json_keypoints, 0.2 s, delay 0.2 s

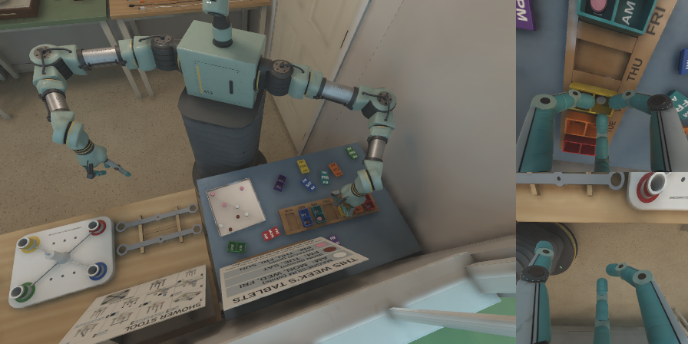R 443 -365 99, 0 0 -100, 1 -100 0, 62, tips 0 -85 146, 13 8 147, -14 8 147. L 324 595 36, 0 0 -100, -31 -95 0, 24, tips 0 19 132, 17 -10 133, -18 -10 133. Base. Camera 759 252 959, -47 -4 -88, -22 97 7
{"right": {"points": [443.5, -365.2, 219.4, 442.6, -324.1, 99.5, 443.4, -406.0, 99.4], "thumb": [0.0, -85.3, 146.4], "index": [13.5, 7.9, 146.8], "middle": [-13.7, 8.1, 146.6]}, "left": {"points": [324.7, 594.7, 156.5, 317.8, 574.3, 36.4, 331.1, 615.8, 36.5], "thumb": [0.0, 19.2, 132.2], "index": [17.3, -9.7, 132.8], "middle": [-17.7, -10.1, 132.7]}, "base": [0.0, 0.0, 0.000]}

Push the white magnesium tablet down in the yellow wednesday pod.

{"right": {"points": [443.4, -365.2, 219.6, 442.5, -324.5, 99.6, 443.3, -405.6, 99.5], "thumb": [0.0, -84.6, 146.4], "index": [13.3, 7.7, 146.7], "middle": [-13.7, 8.0, 146.6]}, "left": {"points": [324.8, 594.8, 166.5, 317.7, 573.9, 46.4, 331.3, 616.3, 46.5], "thumb": [0.0, 19.6, 132.3], "index": [17.1, -9.5, 132.6], "middle": [-17.9, -9.8, 132.9]}, "base": [0.0, 0.1, 0.000]}
